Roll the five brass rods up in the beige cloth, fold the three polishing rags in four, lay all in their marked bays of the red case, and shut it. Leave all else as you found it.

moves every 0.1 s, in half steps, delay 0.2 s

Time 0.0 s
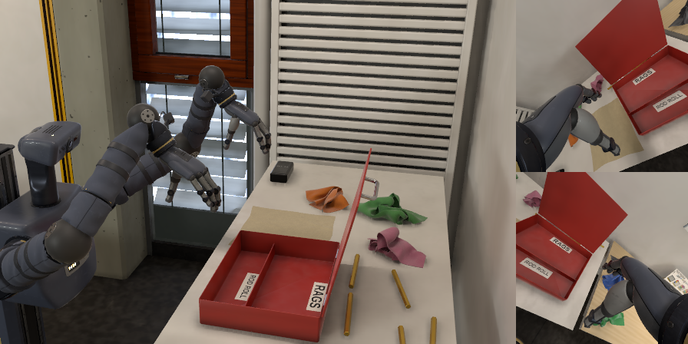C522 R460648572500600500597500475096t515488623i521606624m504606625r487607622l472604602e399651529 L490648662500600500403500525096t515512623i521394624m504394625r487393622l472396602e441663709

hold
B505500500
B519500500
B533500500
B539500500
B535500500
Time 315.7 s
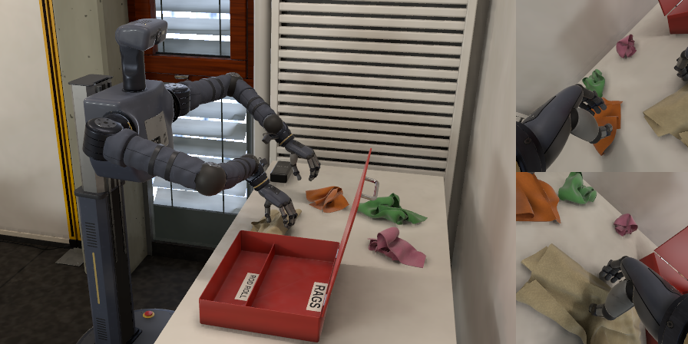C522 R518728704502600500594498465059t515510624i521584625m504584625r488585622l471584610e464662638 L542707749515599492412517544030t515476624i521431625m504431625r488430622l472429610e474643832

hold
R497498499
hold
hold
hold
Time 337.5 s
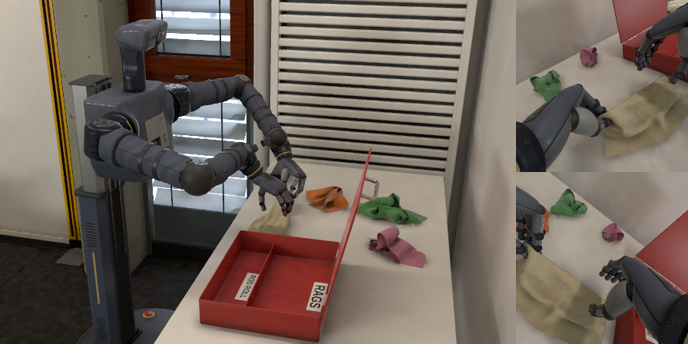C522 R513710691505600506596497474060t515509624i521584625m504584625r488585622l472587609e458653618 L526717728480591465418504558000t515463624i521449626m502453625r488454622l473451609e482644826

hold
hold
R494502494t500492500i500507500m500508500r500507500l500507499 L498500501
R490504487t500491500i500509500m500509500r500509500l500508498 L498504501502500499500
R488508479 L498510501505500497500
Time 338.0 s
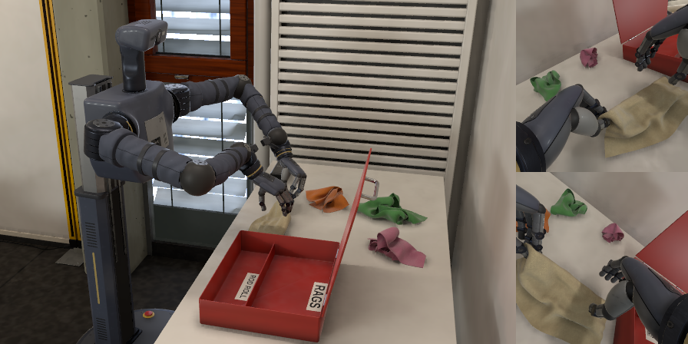C522 R513710691505600506596497474060t515509624i521584625m504584625r488585622l472587609e458653618 L526716728480591465418504558000t515463624i521449626m502453625r488454622l473451609e482644826

R486512476 L497514499507498496500
R485516474 L497516499507498496500
R486518476 L498516501506498494500
R486520480 L498516501506498494500
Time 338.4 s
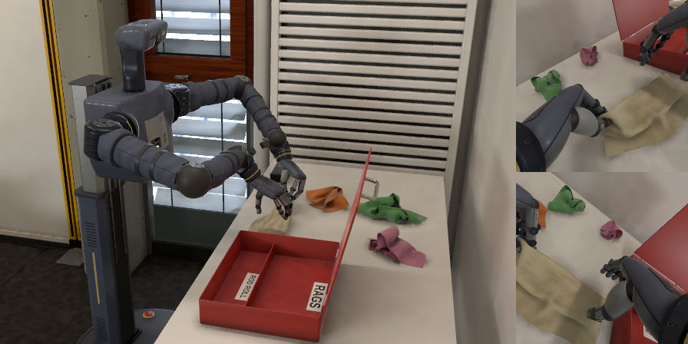C522 R511712687505600506596497474077t515501624i521593625m504593625r488594622l473592608e456654614 L526719728482593468418504557000t515463624i521449626m502453625r488454622l473451609e483645825

R487522482 L499516498507498496500
R489524481501500502500 L497518499507498496500
R490524483 L500516500506498494500
R490522487 L500510500505500497500
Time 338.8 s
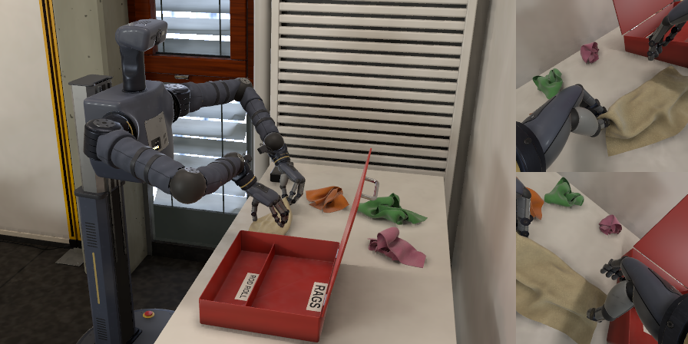C522 R508716682505600506597497474077t515500624i521593625m504593625r488594622l473591608e452656610 L526722728486595472417504556000t515463624i521449626m502453625r488454622l473451609e484647824

R493516492 L498506501505500497500
R497508495 L499504503
hold
hold
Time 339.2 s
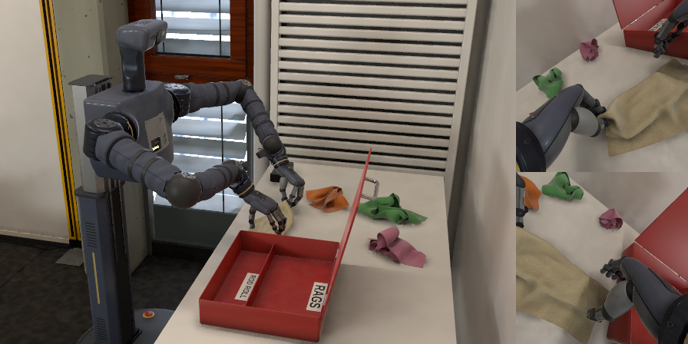C522 R506721679504600507597498474077t515500624i521593625m504593625r488594622l473591608e450658608 L526725729489596476417505556000t515463624i521449626m502453625r488454622l473451609e484648823

hold
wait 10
R500506500498500501500t500498500i500502500m500503500r500502500l499505498
R499512498497500502500
R496518498494502501500l499505498
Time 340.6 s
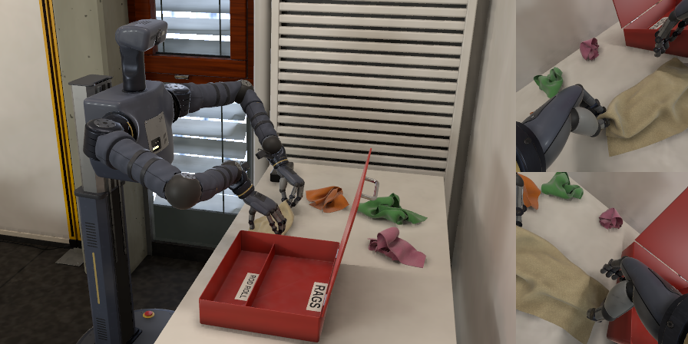C522 R506721679504600507597498474078t515500624i521593625m504593625r488594622l473591608e450658608 L526725729489597476417505556000t515463624i521449626m502453625r488454622l473451609e484648823

R498522497494504501500
R499522498492504502500
R499520498492502502500
R499518498494502501500
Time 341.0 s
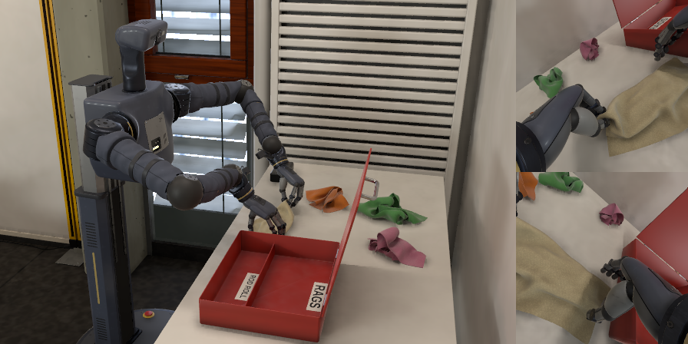C522 R505726678503600502596498472082t515498624i522595625m504595625r488596622l473595607e451660609 L526725729489597476417505556000t515463624i521449626m502453625r488454622l473451609e484648823

R500516500
R498514501
R498514501
R500512500
